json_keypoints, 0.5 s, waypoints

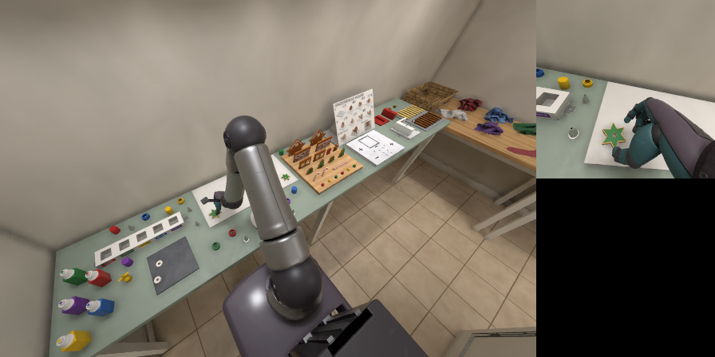R 569 55 85, 10 36 -93, 97 -26 0, 31, tips 15 15 124, 15 79 125, 6 44 74, -10 40 66, -21 39 60. Base. Camera 9 111 889, 55 -36 -76, -55 -84 0
{"arm": {"points": [557.9, 11.2, 196.3, 544.6, 61.3, 85.1, 594.1, 47.9, 85.0], "thumb": [15.0, 14.8, 124.2], "index": [15.1, 78.7, 125.3], "middle": [6.1, 43.6, 74.1], "ring": [-9.7, 40.0, 65.7], "little": [-21.0, 39.2, 59.5]}, "base": [0.0, 0.0, 0.000]}

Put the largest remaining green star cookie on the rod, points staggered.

{"arm": {"points": [570.3, 26.5, 163.8, 559.1, 76.3, 52.2, 608.4, 61.2, 52.4], "thumb": [15.1, 14.2, 124.2], "middle": [5.9, 43.5, 73.7], "ring": [-9.7, 39.9, 65.7], "little": [-20.7, 39.3, 59.6]}}
